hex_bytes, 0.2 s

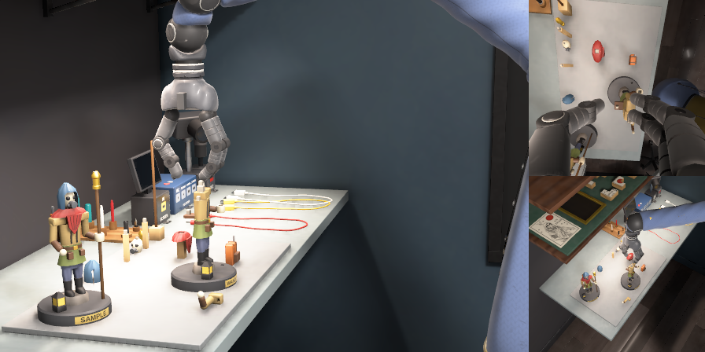R -147 319 1643, 0 100 0, 97 0 -26, 40, tips 0 -32 177, 15 31 178, -15 30 178. Base. Camera 548, 0 20 98, 100 2 0

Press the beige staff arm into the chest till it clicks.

7F87FA805800800800BC1800800800800800800800800800800800800
